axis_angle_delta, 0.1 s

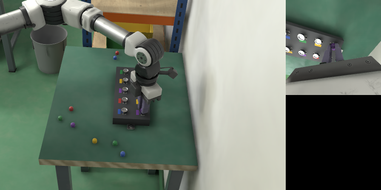R 825 -135 855, 0 0 -100, 31 -95 0, 12. Camera 577 -927 1701, 21 69 -69, 97 -22 8

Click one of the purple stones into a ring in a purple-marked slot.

position: 0.0 0.0 -0.6; gripper: 0.0
